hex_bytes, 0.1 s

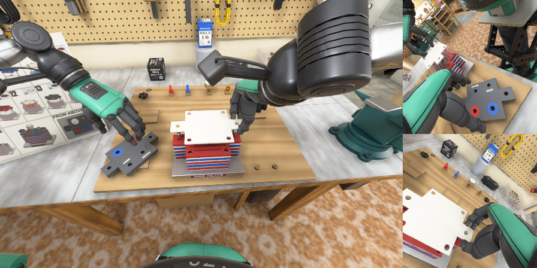R 86 246 254, -5 100 2, -5 -2 100, 27, tips 16 26 124, 24 68 125, 6 68 125, -10 43 56, -22 42 51. L -216 296 262, 0 100 -2, -94 1 35, 89, tips 15 6 125, 21 -97 127, 4 -99 125, -13 -100 121, -27 -96 106. Base. Head 3 44. Camera 394, 0 75 66, 100 0 0

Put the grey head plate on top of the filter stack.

7FD801826800800800DD9800800800800800800800800800800800800800800800800800800800800800135800800800800800800800800800800800800800800800800800800800800
